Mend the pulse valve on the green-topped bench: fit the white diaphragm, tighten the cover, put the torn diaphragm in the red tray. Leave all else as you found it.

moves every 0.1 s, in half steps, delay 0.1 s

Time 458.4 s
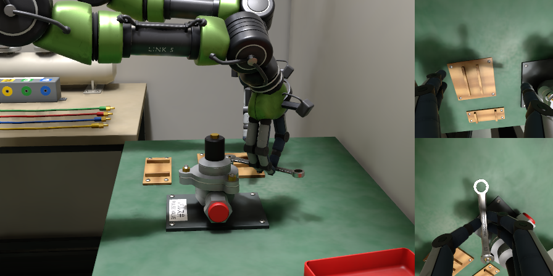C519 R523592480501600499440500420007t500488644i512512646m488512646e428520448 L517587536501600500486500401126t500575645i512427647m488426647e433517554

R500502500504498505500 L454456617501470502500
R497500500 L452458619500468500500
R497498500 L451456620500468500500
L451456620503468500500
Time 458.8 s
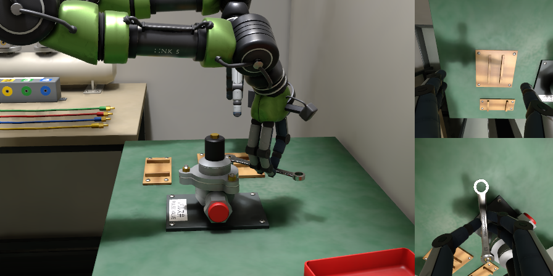C519 R523592480499600500441500420007t500488644i512512646m488512646e429520448 L509579556500600499504499400126t500575645i512427647m488426647e423519558

L453456620503468500500
L452458619501468502500
L452458619501468502500
L454458614501470502500
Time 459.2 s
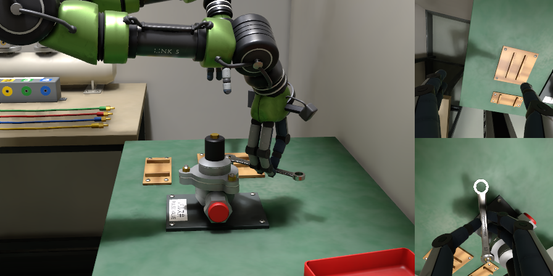C519 R523592480499600500441500420007t500488644i512512646m488512646e430519448 L500572576500600499523499403126t500575645i512427647m488426647e416520560

L467470581503478500500
hold
hold
L497498500
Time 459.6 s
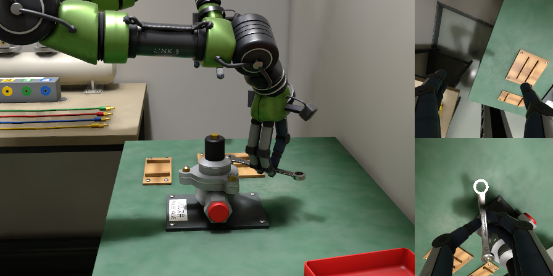C519 R523592480499600500441500420007t500488644i512512646m488512646e430519448 L496569587500600500533500405126t500575645i512427647m488426647e415520561

hold
hold
R498498501501498502500t500523488i500480490
R500500503501496502500
R500500503501494502500
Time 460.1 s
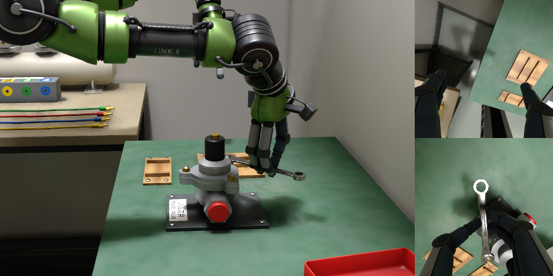C519 R523592480499600500441500419007t500488644i512512646m488512646e430519448 L496569587500600501532500405126t500575645i512427647m488426647e415520561

R500500503500494500500
R500498503
hold
R502496499
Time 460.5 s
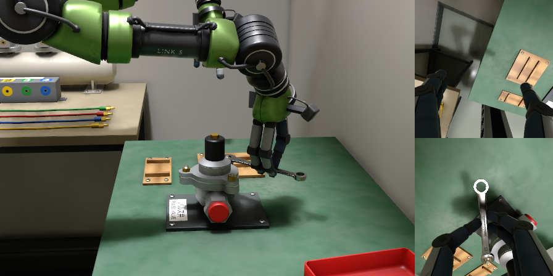C519 R523592481499600501443500417007t500488644i512512646m488512646e431519449 L496569587500600501532501405126t500575645i512427647m488426647e415520561

R503496497
R509496495
R515496493
R521496490
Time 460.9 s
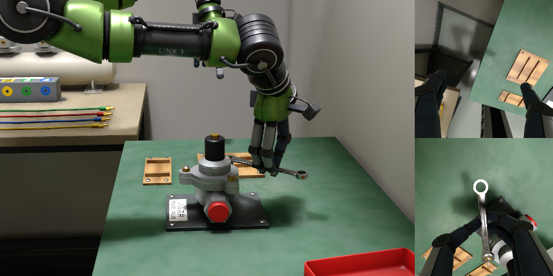C519 R524592480499600500444500417007t500488644i512512646m488512646e432519449 L496569587500600501532500405126t500575645i512427647m488426647e415520561

R526496490500496500500
R528496508500480500500
R528496529500462500500
R522498547500448500500
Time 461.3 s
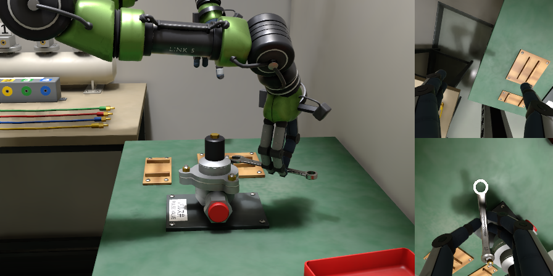C519 R529592480498600500449499414007t500488644i512512646m488512646e439517450 L496569587500600501532500405126t500575645i512427647m488426647e415520561

R518498554502442499500
R512498556502440499500
R508498554502442499500
R503498556501442502500
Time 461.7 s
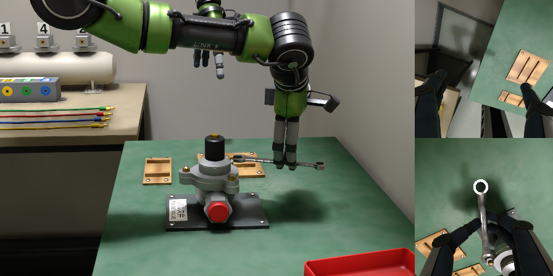C519 R532592489499600500480500402007t500488644i512512646m488512646e449513454 L496569587500600501532500405126t500575645i512427647m488426647e415520561

R499498557501442502500
R493498556501440502500
R488498556500442500500
R483498554500442500500
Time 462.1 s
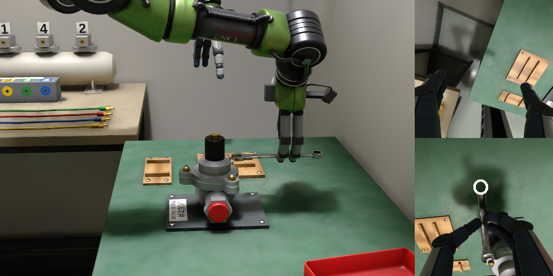C519 R532592499498600500515500401007t500488644i512512646m488512646e457508459 L496569587500600501532501405126t500575645i512427647m488426647e415520561

R480498550500444500500
R484498533501460502500
R490498516
hold
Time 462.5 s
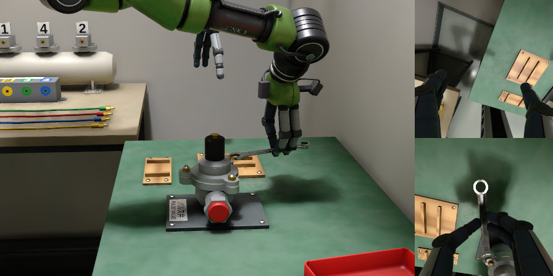C519 R529592507499600499543500409007t500488644i512512646m488512646e462504463 L496569587500600501532500405126t500575645i512427647m488426647e415520561

hold
hold
hold
hold
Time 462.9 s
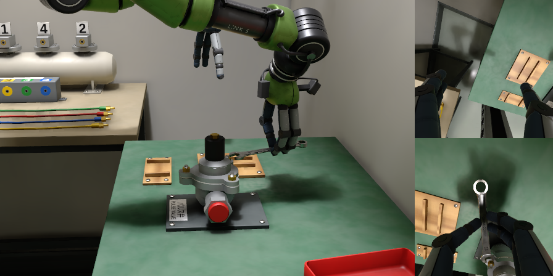C519 R529592507498600500543500410007t500488644i512512646m488512646e462504463 L496569587500600501532500405126t500575645i512427647m488426647e415520561

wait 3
R496498495
R493498492
R491498489
R491498489
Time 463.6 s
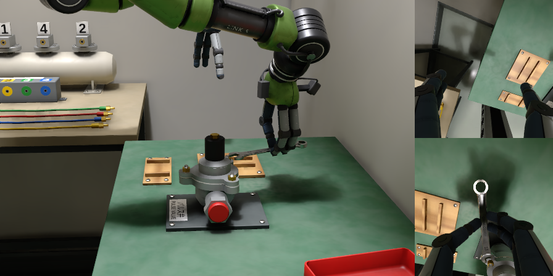C519 R529592507498600500543500410007t500488644i512512646m488512646e462505463 L496569587500600501532500405126t500575645i512427647m488426647e415520561

R489498491
R492498494
R493498495
R493498495
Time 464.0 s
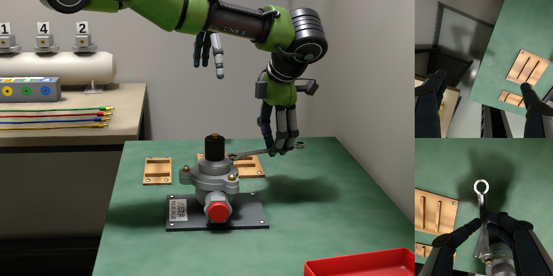C519 R528592505498600500543500410007t500488644i512512646m488511646e460506462 L496569587500600501532500405126t500575645i512427647m488426647e415520561

R490498495
hold
R490498495
R490498495
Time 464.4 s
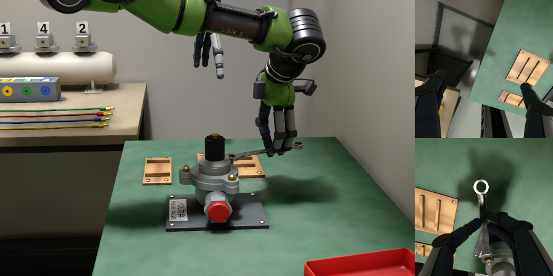C519 R527592505498600500543500410007t500488644i512512646m488512646e459507462 L496569587500600501532500405126t500575645i512427647m488426647e415520561

R489500494
R491498492
R491498492
R491498492
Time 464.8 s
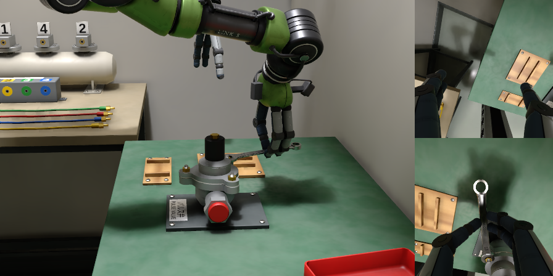C519 R525592504498600500543500410007t500488644i512512646m488512646e457508461 L496569587500600501532500405126t500575645i512427647m488426647e415520561

R492500494
R495498497
hold
hold
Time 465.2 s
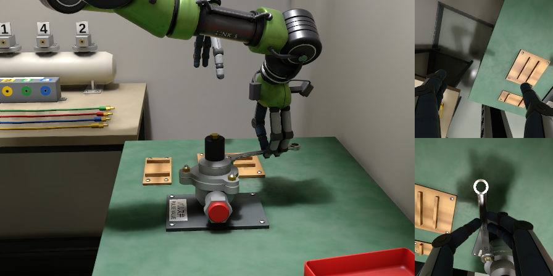C519 R525592504498600500543500410007t500488644i512512646m488512646e456509460 L496569587500600500532500405126t500575645i512427647m488426647e415520561

hold
R496500493500504500500
R501502489500506500500
R502502485498508501500
R502500485498508501500
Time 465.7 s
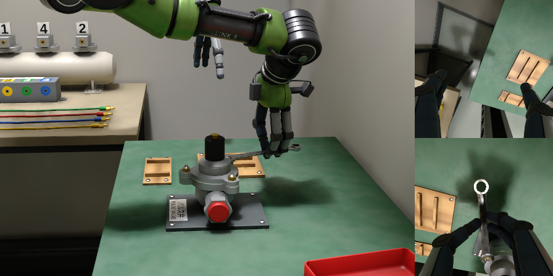C519 R525593503498600500541500409007t500488644i512512646m488511646e456509460 L496569587500600500532500405126t500575645i512427647m488426647e415520561

R501500483500508500500
R501500480500508500500
R503500479500510500500
R503500476500512500500
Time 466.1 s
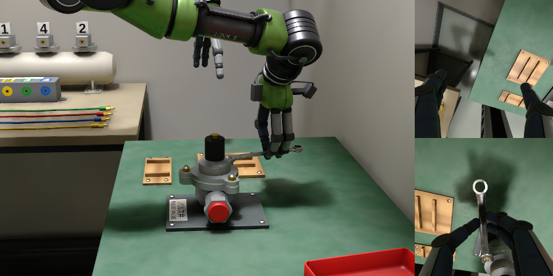C519 R526593502498600500537500407007t500486645i512510645m488509645e455509459 L496569587500600500533500405126t500575645i512427647m488426647e415520561

R503502476500514500500 L499496496500500500500
R503502473499516498500i500484492m500483492
R503502473497516500500
R500500473497516500500
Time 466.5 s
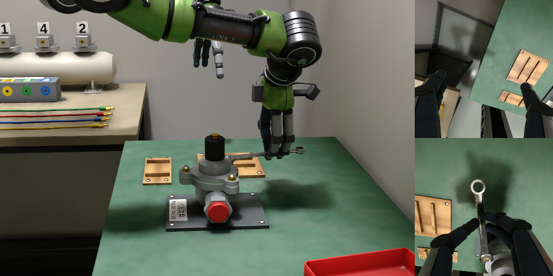C519 R527593500498600500529501404007t500484645i512509645m488508645e454510458 L496569587500600500532500405126t500575645i512427647m488426647e415520561

R500500473500516500500
R500502473500516500500
R500502473500516500500
R498502473497516500500
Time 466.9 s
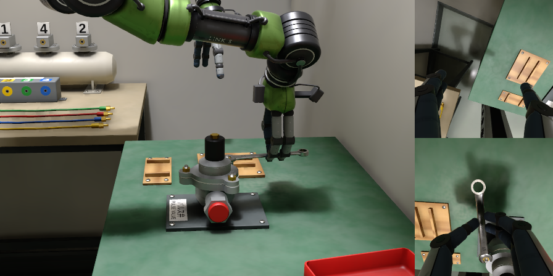C519 R527593497498600501520501402007t500484645i512508645m488508645e452511456 L496569587500600500532500405126t500575645i512427647m488426647e415520561

R498502473497516500500t500528486m500485492
hold
hold
R497502484
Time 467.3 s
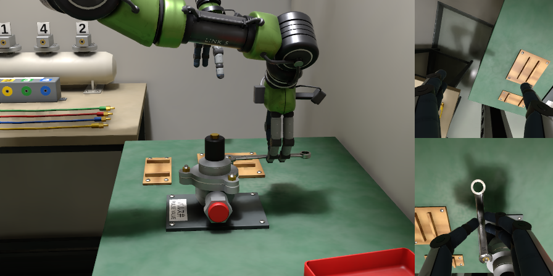C519 R527593496498600500513501401007t500484645i512508644m488508645e451512455 L496569587500600500532500405126t500575645i512427647m488426647e415520561

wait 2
R497502481498504501500
R497502479498510501500i500486493
R498504473500514500500
R496504471499514498500
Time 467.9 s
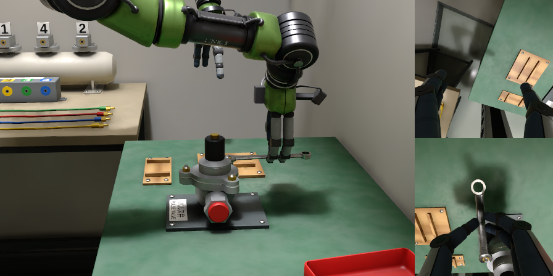C519 R527593495498600500510501401007t500484645i512508645m488508645e450513455 L496569587500600500532500405126t500575645i512427647m488426647e415520561

R496502471497514500500
R496502474497514500500
R495502473498516501500t500529484i500484492m500484491
R494504471498516501500
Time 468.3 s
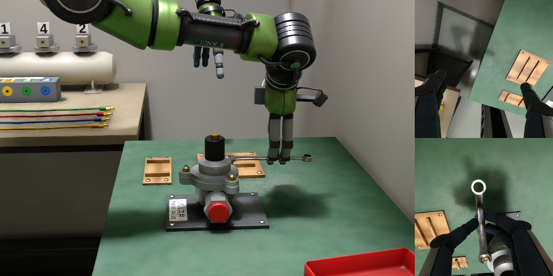C519 R527593493498600501502501400007t500483645i512508644m488507645e448514454 L496569587500600500532500405126t500575645i512427647m488426647e415520561

R494502471498516501500
R494504471497514500500
R492504473497514500500
R492504473497514500500
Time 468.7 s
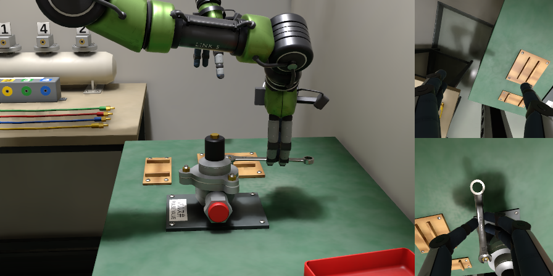C519 R527593491498600501493501400007t500483645i512507644m488507644e445515452 L496569587500600500532500405126t500575645i512427647m488426647e415520561

R492502473498514501500
hold
hold
hold
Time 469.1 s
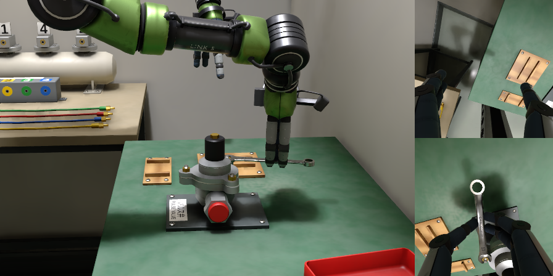C519 R527593489498600501487501401007t500483645i512507644m488507644e444515452 L496569587500600500532500405126t500575645i512427647m488426647e415520561

hold
R495502491497496500500
R496502498497492500500
R498500504497490500500
R501498510498490501500
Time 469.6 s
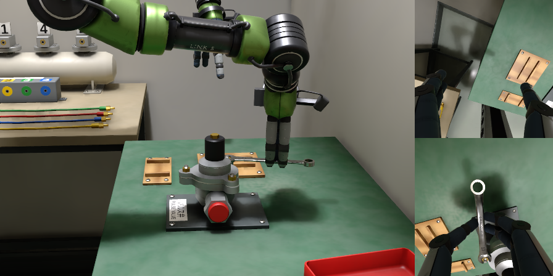C519 R527593490498600501489500401007t500483645i512508645m488507644e444515452 L496569587500600500532500405126t500575645i512427647m488426647e415520561

R499498514500490500500t500529486m500484492
R499496517500490500500
R499496514500492500500t500526487i500481490m500481490
hold
